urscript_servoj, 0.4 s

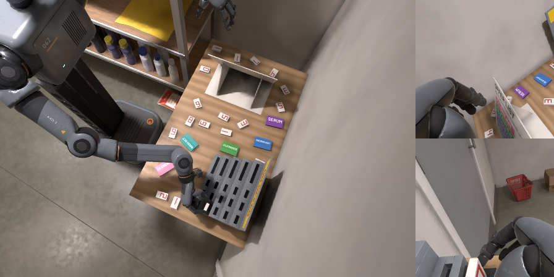R joints 46 25 -51 47 -1 -69 169, 768 -323 92, 76 -6 -65, -22 -96 -16, 14, tips 16 26 123, 25 67 124, 6 45 63, -14 43 56. L joints -20 140 28 116 105 -43 51, 572 258 431, 0 0 -100, -100 0 0, 96, tips 17 13 122, 29 -106 123, 6 -107 125, -18 -107 121. Torso joints 780. Base. Camera 803 -372 1145, -12 29 -95, 93 37 0
servoj([0.8016, 0.4328, -0.8986, 0.8149, -0.0110, -1.1967, 2.9491]) # right
rq_move(219) # right
set_thumb([0.016, 0.026, 0.123]) # right
set_index([0.025, 0.067, 0.124]) # right
set_middle([0.006, 0.045, 0.063]) # right
set_ring([-0.014, 0.043, 0.056]) # right
servoj([-0.3408, 2.4440, 0.4933, 2.0306, 1.8256, -0.7508, 0.8920]) # left
rq_move(0) # left
set_thumb([0.017, 0.013, 0.122]) # left
set_index([0.029, -0.106, 0.123]) # left
set_middle([0.006, -0.107, 0.125]) # left
set_ring([-0.018, -0.107, 0.121]) # left
set_torso([0.780])
set_base([0.000, 0.000, 0.0000])

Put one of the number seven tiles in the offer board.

servoj([0.8027, 0.4256, -0.9021, 0.7998, -0.0135, -1.1872, 2.9541]) # right
rq_move(255) # right
set_thumb([0.017, 0.034, 0.122]) # right
set_index([0.024, 0.059, 0.122]) # right
set_ring([-0.013, 0.043, 0.056]) # right
